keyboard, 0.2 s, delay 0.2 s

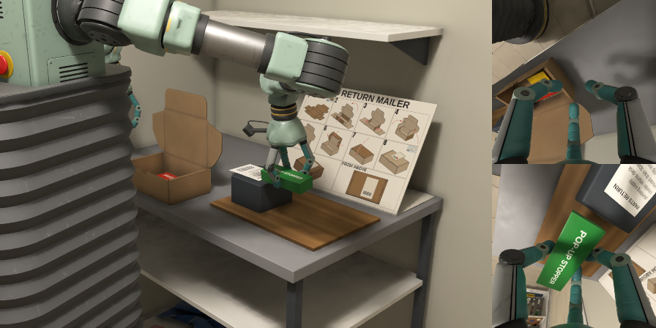R 107 466 1327, 12 99 11, 73 -16 67, 39, tips 0 -41 147, 15 14 143, -15 14 143. L -355 434 1670, 15 99 0, -69 10 72, 42, tips 0 29 147, 25 -15 147, -25 -14 147. Base. Camera 592, 0 31 95, 100 -1 0

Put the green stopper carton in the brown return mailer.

R> a44 w13 x15 index 1 0 1
